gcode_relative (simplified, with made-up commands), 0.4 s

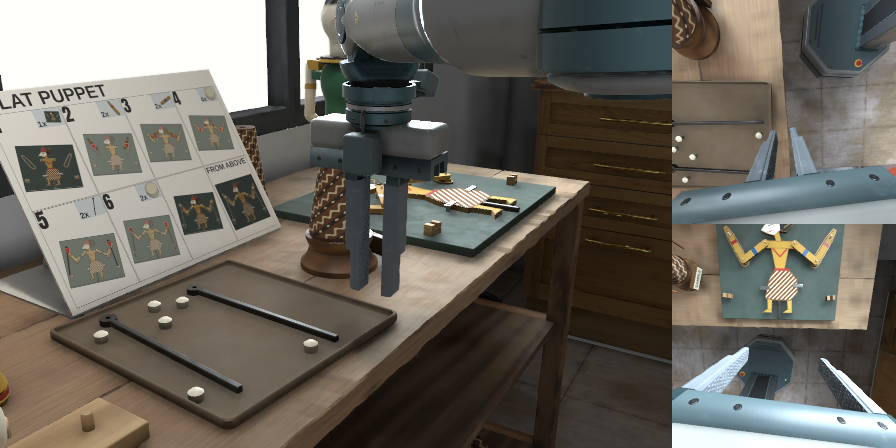R 416 -113 286, 0 0 -100, 0 -100 0, 128. L 377 489 97, 1 0 -100, -98 -20 -1, 24. Base. Camera -6 1007 365, 61 -73 -31, -77 -64 0

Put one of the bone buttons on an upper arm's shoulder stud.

T1 G91 G1 X0.2 Y0.3 Z-0.1
T2 G91 G1 X46.1 Y22.4 Z-23.0 A0.0 B0.0 C-6.1 S23.9
M100 (base) -0.1 0.5 0.0
